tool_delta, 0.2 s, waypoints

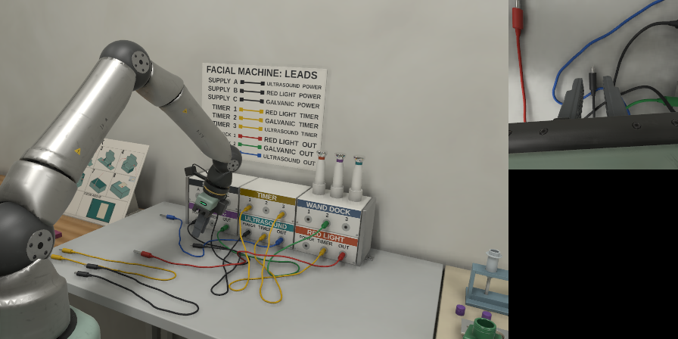R -132 455 1088, -33 94 10, 30 0 95, 24. Base. Camera 509, 1 25 97, 100 -4 0

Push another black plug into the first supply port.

R497498507499496503496 B500500500
